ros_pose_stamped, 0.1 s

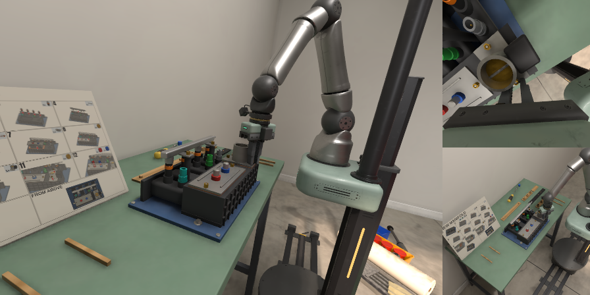R 280 296 105, 0 0 -100, -51 -86 0, 15. Base. Camera 136 960 311, 35 -90 -26, -91 -39 12
pose: {position: {x: 0.2800, y: 0.2962, z: 0.1045}, orientation: {x: -0.965, y: 0.263, z: -0.001, w: 0.000}}
gripper: {position: 0.0151}
base: {forward: 0.0000, left: 0.0000, turn_left: 0.000}

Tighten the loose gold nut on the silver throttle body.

pose: {position: {x: 0.2801, y: 0.2942, z: 0.1045}, orientation: {x: -0.999, y: 0.053, z: -0.001, w: 0.000}}
